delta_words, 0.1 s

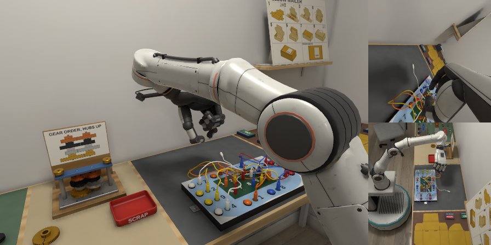R 68 281 656, 32 92 -22, 69 -7 72, 8, tips 24 45 154, 25 88 157, 9 62 105, -14 57 94, -30 55 84. Base. Camera 419, -1 31 95, 100 3 0

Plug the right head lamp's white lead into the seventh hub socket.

R right 10 down 1 away 20 tipaway 5 cw 5 tipleft 5 close 1t500500500i500500500m500500499r500500500l500500500 B500500500
